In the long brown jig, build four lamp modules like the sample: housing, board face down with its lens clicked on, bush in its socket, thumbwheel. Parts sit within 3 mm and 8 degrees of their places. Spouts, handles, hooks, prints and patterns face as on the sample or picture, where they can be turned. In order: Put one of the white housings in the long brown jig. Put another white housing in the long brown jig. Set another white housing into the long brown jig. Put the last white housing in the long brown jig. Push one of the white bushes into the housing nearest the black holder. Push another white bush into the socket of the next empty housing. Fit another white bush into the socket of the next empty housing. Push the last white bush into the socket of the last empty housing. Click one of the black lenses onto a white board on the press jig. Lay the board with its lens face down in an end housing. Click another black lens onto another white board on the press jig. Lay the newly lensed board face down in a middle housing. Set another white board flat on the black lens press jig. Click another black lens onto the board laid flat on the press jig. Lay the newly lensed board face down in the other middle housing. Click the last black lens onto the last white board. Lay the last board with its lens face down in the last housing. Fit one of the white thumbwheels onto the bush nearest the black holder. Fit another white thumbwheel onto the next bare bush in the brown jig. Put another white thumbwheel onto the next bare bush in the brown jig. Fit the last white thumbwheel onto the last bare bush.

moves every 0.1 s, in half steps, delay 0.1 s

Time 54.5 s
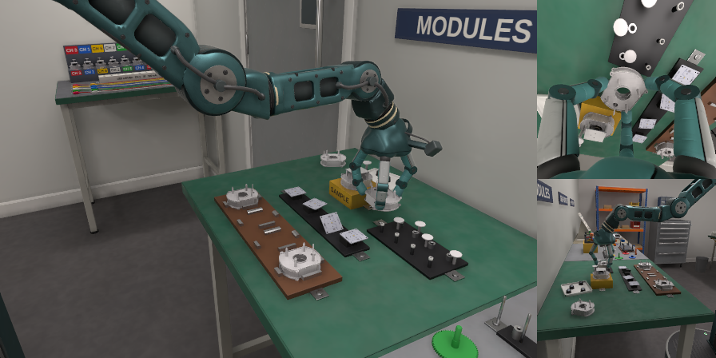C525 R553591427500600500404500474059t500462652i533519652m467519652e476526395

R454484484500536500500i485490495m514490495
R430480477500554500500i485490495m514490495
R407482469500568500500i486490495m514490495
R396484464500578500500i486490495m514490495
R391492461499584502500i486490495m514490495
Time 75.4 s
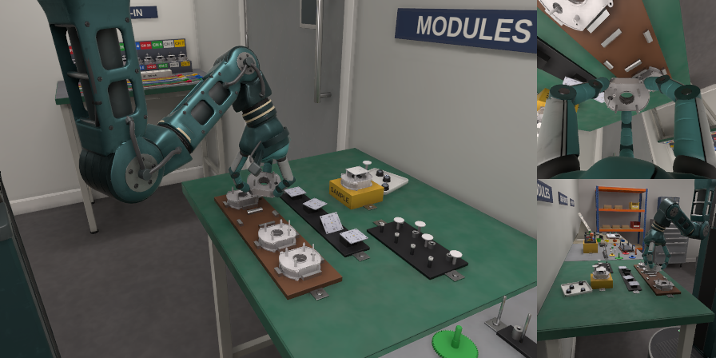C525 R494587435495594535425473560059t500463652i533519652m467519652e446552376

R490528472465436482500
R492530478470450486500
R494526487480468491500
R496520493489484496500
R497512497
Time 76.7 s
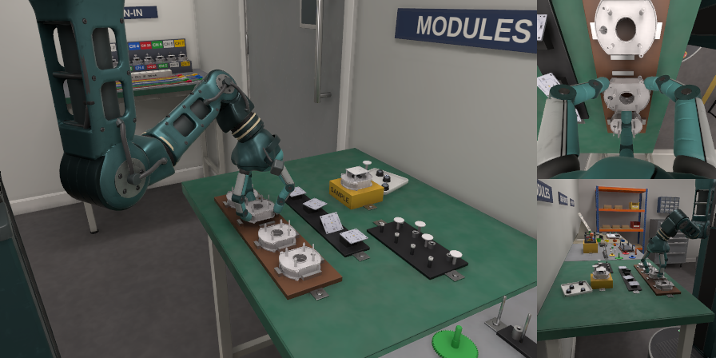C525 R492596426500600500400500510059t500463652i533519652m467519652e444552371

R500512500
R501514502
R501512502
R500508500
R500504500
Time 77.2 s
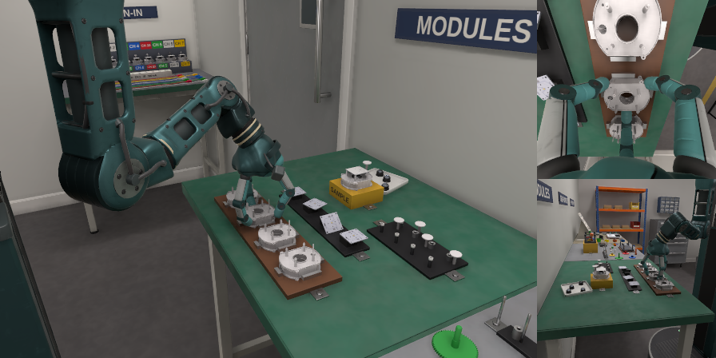C525 R492599426500600500400500509059t500463652i533519652m467519652e443552371

hold
hold
Rt500506499i492495498m508495498
Rt500501500i499500500m501500500
Rt500499500i501500500m499500500
Rt500498500i501501500m499501500
Rt500498500i501501500m499501500
Rt500498500i502501500m498501500
Rt500495500i504502500m496502500
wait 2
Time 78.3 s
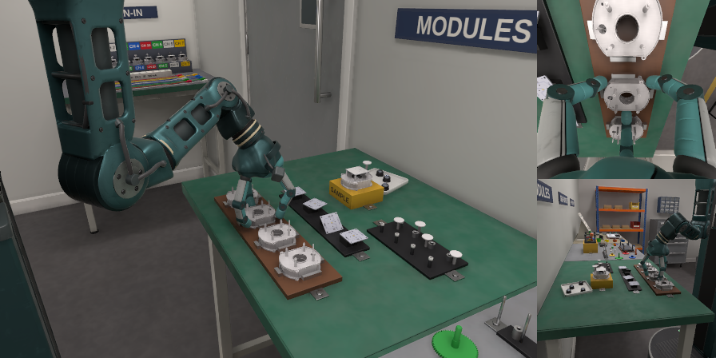C525 R492599426500600500400500509067t500458652i536521652m463521652e443552370

hold
R500496500t500499500
R500488500
R500476500
R500464500
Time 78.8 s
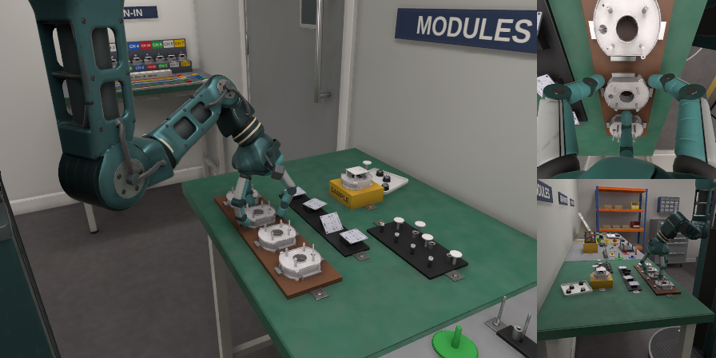C525 R492598426500600500400500509073t500455652i538522652m461522652e443552371

R500462500
R500470500
R500482500
hold
hold
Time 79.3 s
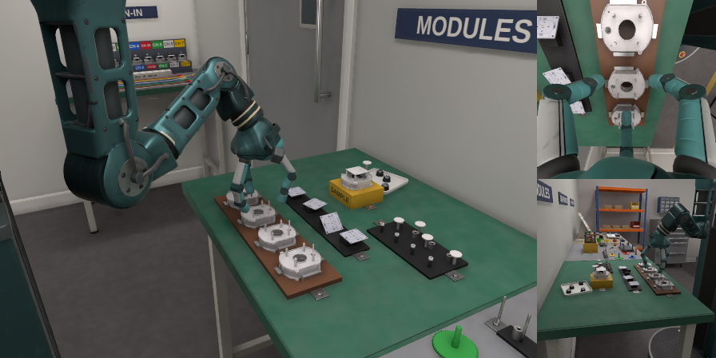C525 R492590426500600500400500509073t500455652i538522652m461522652e444552372

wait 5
R500494500
R500490500
R500492500
hold
hold
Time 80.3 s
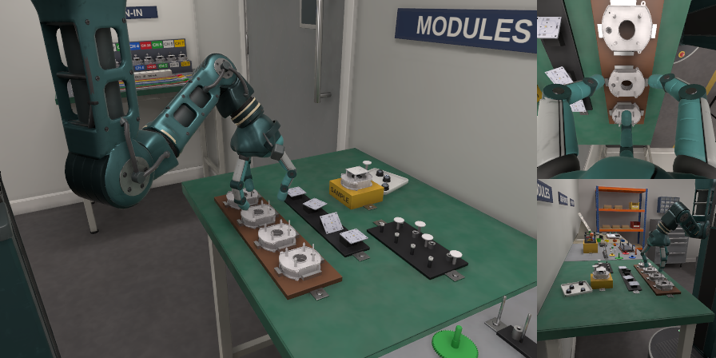C525 R492589426500600500400500509073t500455652i538522652m461522652e444552373

Ri501501500
Rt500494502i506503502m495503502
Rt500484503i516509503m484509503
Rt500472502i527515502m473515502
Rt500471499i528516498m472516498
Rt500478498i519511497m481511497
Rt500488498
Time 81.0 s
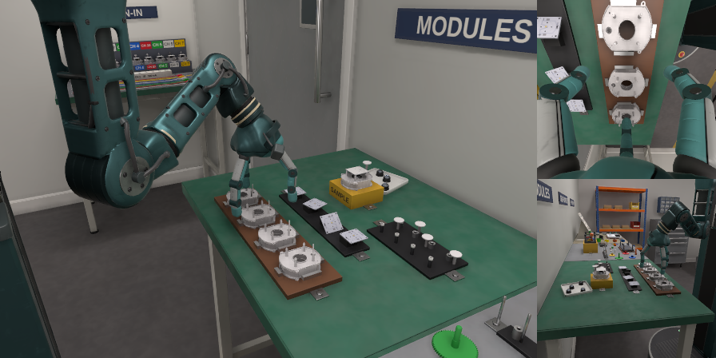C525 R492589426500600500400500509130t500428655i564537655m436537655e444552373

hold
Rt500498499
hold
R502500499500502500500t500506500i498499500m502499500
R507496496503512500500t500511500i493496500m507496500
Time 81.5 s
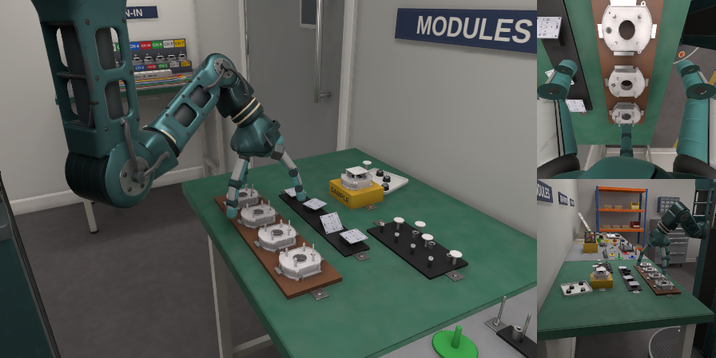C525 R492589426500600500400500509148t500415653i573542653m427542653e444552373

R515490493503526500500t500512500i490494500m510494500
R525484487504550502500t500509500i491495500m509495500
R535482479507570502500t500506500i491495500m509495500
R544478474514580499500t500505500i491495500m509495500
R547476472521582494500t500504500i491495500m509495500
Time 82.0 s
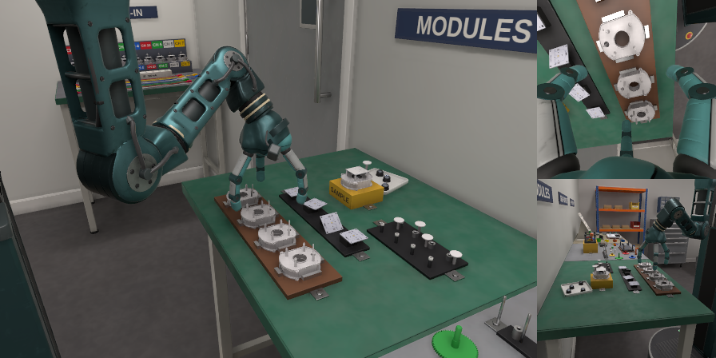C525 R497586424500600504409498541123t500431653i561535653m439535653e447552377

R548476471530580489500t500506500i491495500m509495500
R549476468539576484500t500507500i491495500m509495500
R547478469543576483500t500508500i490494500m509495500
R546478470544576484500t500508500i490494500m510494500
R545480473545574486500t500508500i490494497m510494498
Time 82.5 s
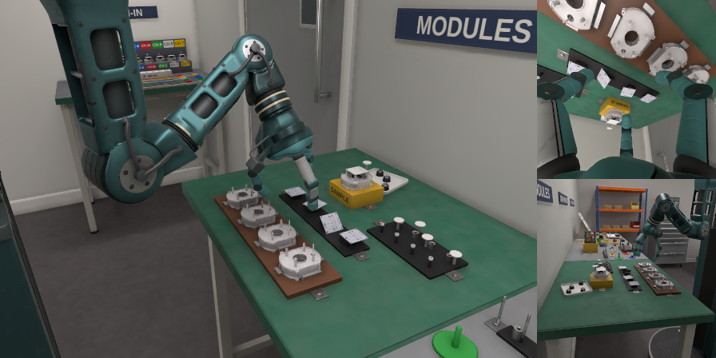C525 R510580416521594528458483589095t500440653i547527653m453527653e447552377

R542482473547574488500t500508499i490494491m510494492
R539486475548576492500t500508499i490494487m510494487
R539488478547576495500t500510497i490494487m510494486
R538494480548576499500t500512492i490494492m510494491
R538498480548576502500t500511489i491495496m510494496
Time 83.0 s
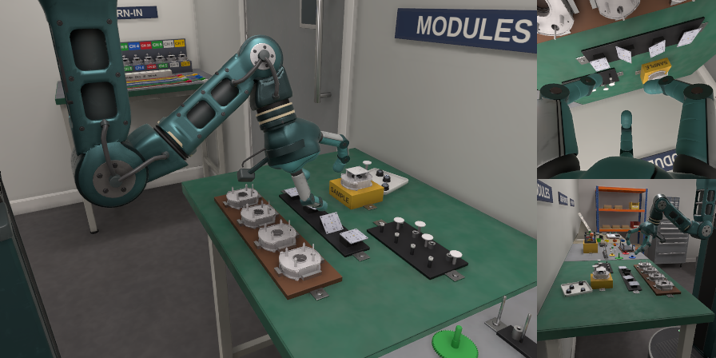C525 R522575410553575539518445582060t500454652i530517640m470517641e443552375

R538504480546578506500t500512487i491495499m509495499
R537506482546576512500t500510492i489494500m510494500
R537508482545576514500t500508496i494496500m505497500
R539508481545576517500t500506499i495497500m505497500
R539508481545576520500t500505499m504498499
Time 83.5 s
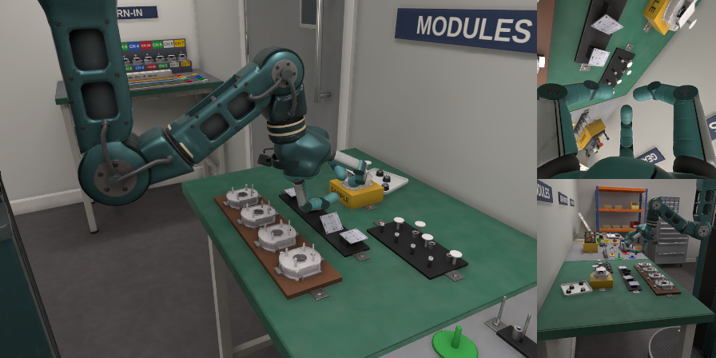C525 R533576405571566524562425523027t500472637i516509637m484509637e445552377

R539506481543574524500t500505500i498499500m503498500
R539508481543574530500t500506500
R539512481541572534500t500506500
R542516479537570539500t500505500
R545518479534568545500t500500499i499499499m500500499
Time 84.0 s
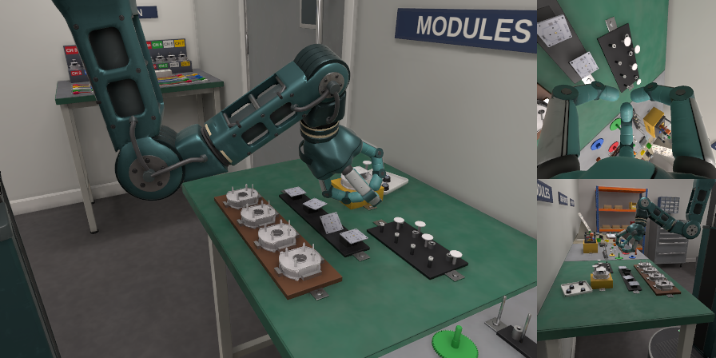C525 R543578399563577504568447450016t500480637i513508637m487507637e459551379

R546520478527566552500t500502499i496498498m503498498
R548524476521560558500t500502500i499500500m499500500
R549526475516552557500t500502500i498499499m502499499
R549528475511546551500t500504498i496498497m504498497
R548530474508550538500t500501501i502501501m499501501
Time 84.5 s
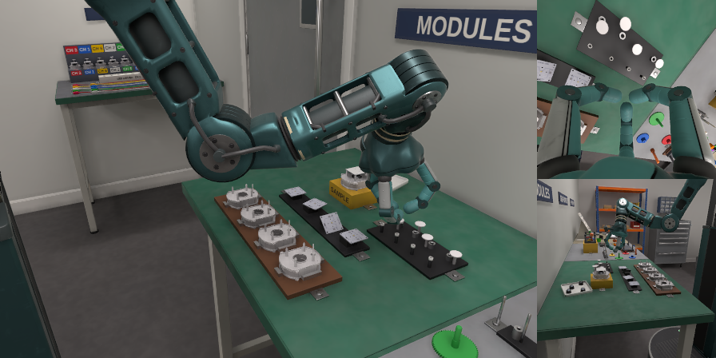C525 R554585393521598499541490409012t500484636i511507636m488507636e485543378

R544532474505558525500
R536540478503556513500
R529544484503546503500
R514540491502528499500
R505530496499512498500
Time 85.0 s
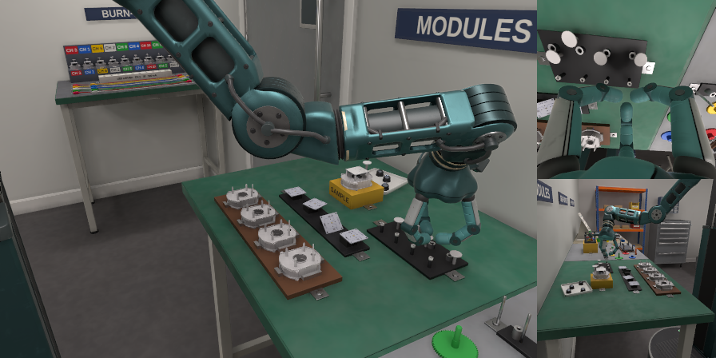C525 R564594388499600501496501400013t500485637i513507637m487507637e498535374

R500518500
hold
hold
hold
hold
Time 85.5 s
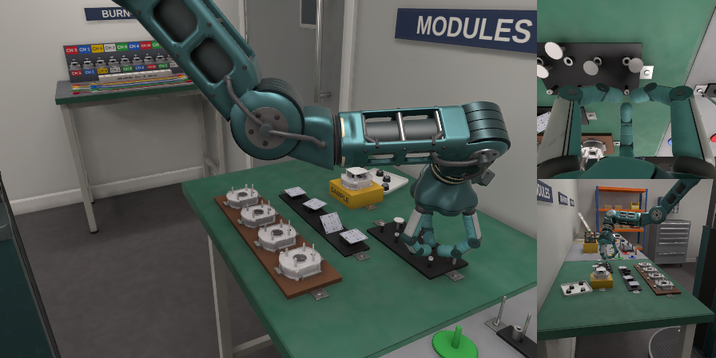C525 R565598387500600500491500400013t500485637i513507637m487507637e498535374

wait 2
R500506500
R500512500
R499520498
R500522497
R502520499
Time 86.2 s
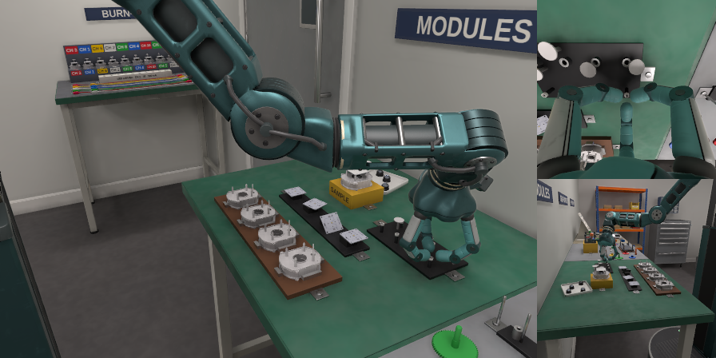C525 R565601387499600500491500400013t500485637i513507637m487507637e498535374

R501512502
R501506502
hold
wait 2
Rt500506500i495497500m505497500
hold
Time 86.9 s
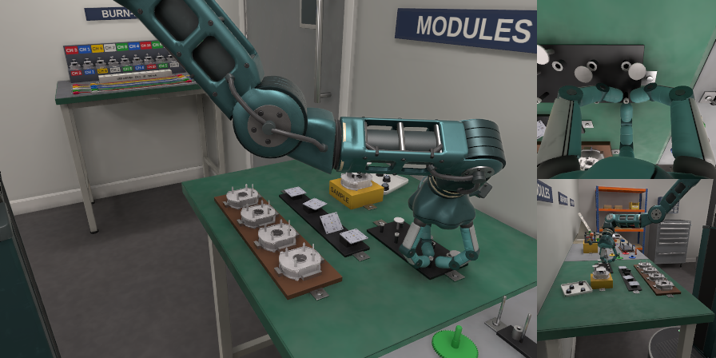C525 R565604387500600500491500400013t500485637i513507637m487507637e499535374

Rt500505500
Rt500500499i495497499m501500499
Rt500502498i497498498m503498498
Rt500503497i496498496m504497496
Rt500503498i498499497m504498497
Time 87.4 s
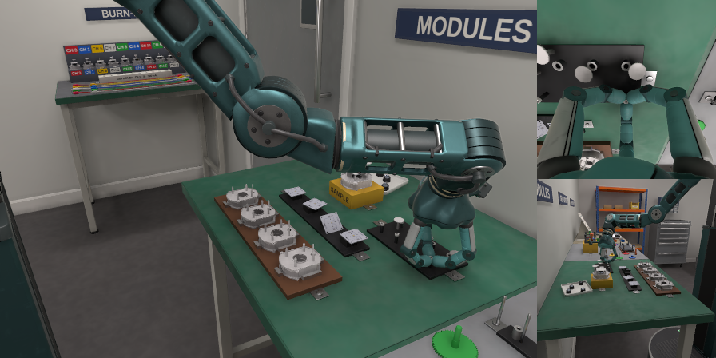C525 R565604387500600500491500400004t500489637i508505637m490506637e499535374

Ri499499499m503498498
hold
hold
R500494500
R497486500
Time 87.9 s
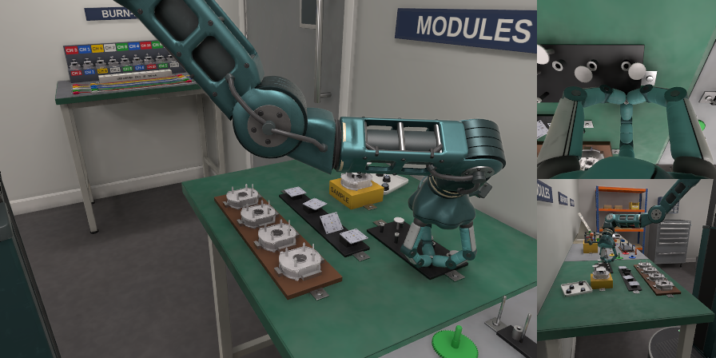C525 R565604387500600500491500400004t500490636i508505637m491505637e499535374

R487472500
R473462502
R441458504500502500500
R411460505
R387468507500502500500i498498498m503497498
